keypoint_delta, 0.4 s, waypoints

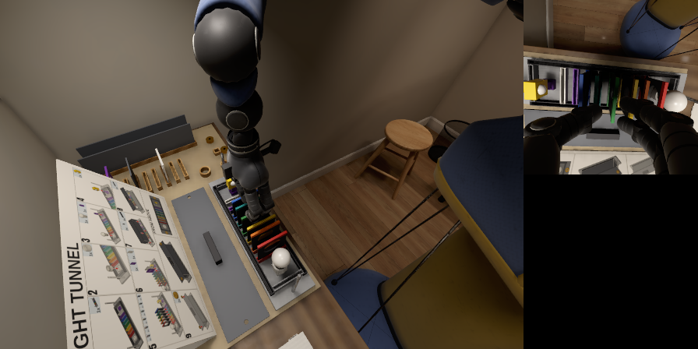R -24 507 316, 4 100 -7, 53 -8 -85, 22, tips 0 -24 177, 15 21 178, -15 20 178. Base. Camera 663, 1 78 62, 100 -1 0

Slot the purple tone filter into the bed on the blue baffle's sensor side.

R399485527502499487503502524t500511498i500491498m500493499
